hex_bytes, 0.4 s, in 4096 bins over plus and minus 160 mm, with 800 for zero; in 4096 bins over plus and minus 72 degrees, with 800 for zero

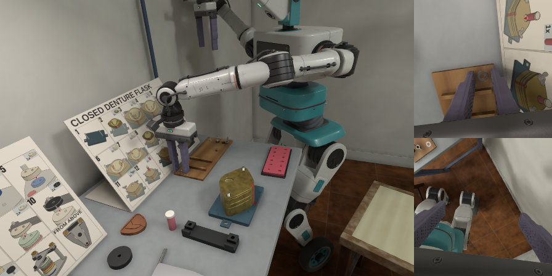R -11 161 1182, 0 100 0, -41 0 91, 128. L -131 476 713, 0 100 0, -90 -1 43, 28. Base. Camera 497, -4 46 89, 100 9 0

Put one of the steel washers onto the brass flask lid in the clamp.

8008008008008008000008027FD804800800800FFF800800800
